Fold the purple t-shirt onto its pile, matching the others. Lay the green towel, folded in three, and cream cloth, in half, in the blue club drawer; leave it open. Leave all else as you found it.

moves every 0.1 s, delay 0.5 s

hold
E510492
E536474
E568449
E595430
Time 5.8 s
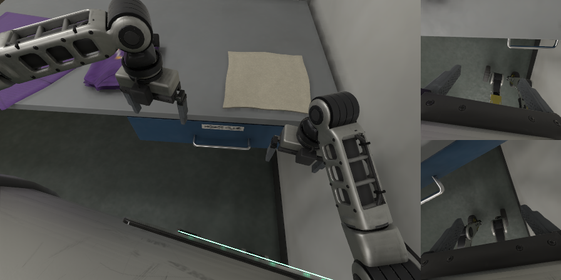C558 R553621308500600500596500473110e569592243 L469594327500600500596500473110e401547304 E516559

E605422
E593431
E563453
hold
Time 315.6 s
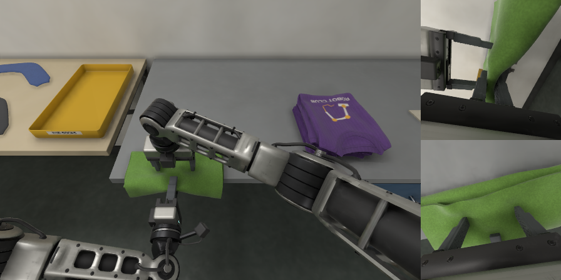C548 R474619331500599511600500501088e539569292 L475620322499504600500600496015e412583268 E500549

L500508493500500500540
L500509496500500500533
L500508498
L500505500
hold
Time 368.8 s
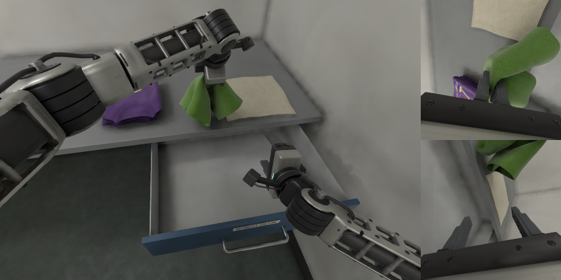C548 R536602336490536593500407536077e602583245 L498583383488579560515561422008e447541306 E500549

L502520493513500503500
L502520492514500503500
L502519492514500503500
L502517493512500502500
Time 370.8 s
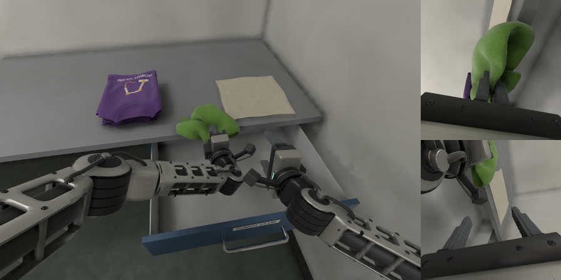C548 R536602336490536593500407536077e602583245 L501617369481515597504599485008e455571292 E500549

R506496498502507510495 L496491508491499500500
R507495498502508512500 L496485510490499499500
R506495498502508512500 L496483509491500499500
R504495498501506513500 L497481508490500498500
R501495497501503514496 L498481508488499498500
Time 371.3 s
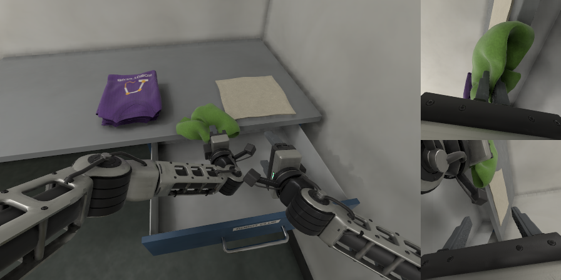C548 R536602336490536593501407536076e602583245 L501617369481516597504599485008e455571292 E500549

R500494498501502514500 L499480507487500498500
R500494498501502515500 L499481506487500497500
R500494498501503515500 L499481506487500497500
R500494498501503515497 L499481505486500497500
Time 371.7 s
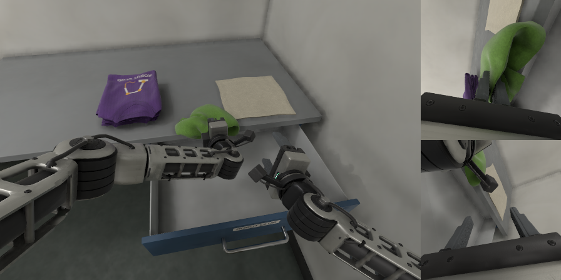C548 R539600334495532595521408532072e601585240 L499611372481529594505596471008e449565296 E500549

R497494499502501515500 L498479503486500497500
R495494499502500514500 L496478500487500498500
R495493498501500514500 L495477498487500498500e492481507
R494492498501500515497 L494477498486500497500e494480507
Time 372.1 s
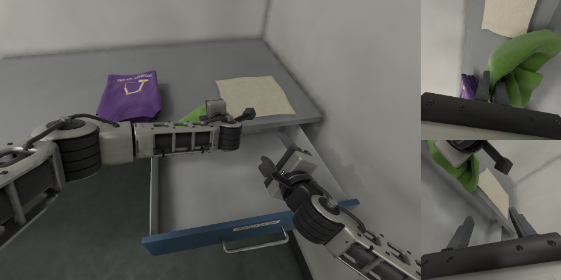C548 R539597333491529595545416529068e600585235 L499602375482549585509587452008e444557300 E500549

R494493499501500515500 L494477498486499497500
R494493499501500515500 L494477498487499497500
R495494499501500515500 L495477498487500498500
R494493498501500514497 L495477497487500498500
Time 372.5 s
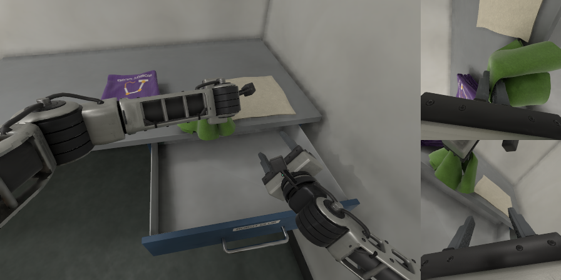C548 R538595333487525596560425527065e599586232 L497594375484564576512577437008e442552302 E500549

R492492498501500513500 L495478491488497497500
R489491497501500512500 L493480486489493497500
R489491497501500512500 L492481483490491497500
R488491497501500512497 L493481483490491497500
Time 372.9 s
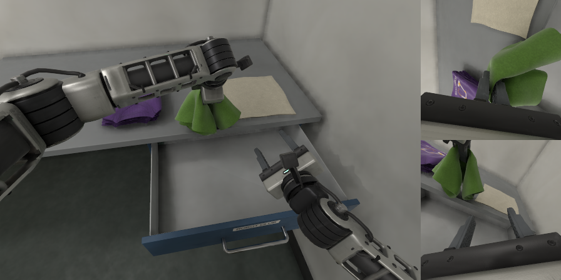C548 R535591332482520596576441527062e597588229 L495583374487578561515563424008e440544305 E500549

R488492497501500512500 L493481483490491497500
R488492497501499512500 L493481483490491497500
R489491497500499512500 L493481484490491497500
R489491497500500511500 L493482484490491497500e497485501
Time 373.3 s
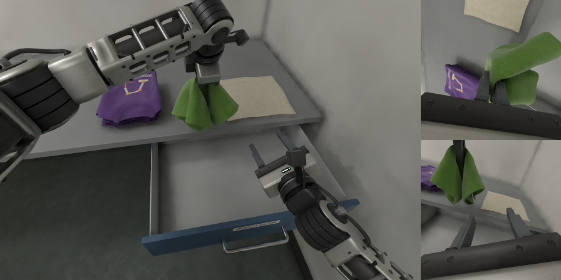C548 R532588331479515597586456526059e592590226 L492574370487588546523548415008e440539306 E500549

R489491498501499511500 L494485488492491497500e496482501
R488491498501498510500 L493489492494491497500e495483501
R488491498501498509500 L494491494494491497500e495485500
R488491498501498509500 L494491495494491496500e496486500
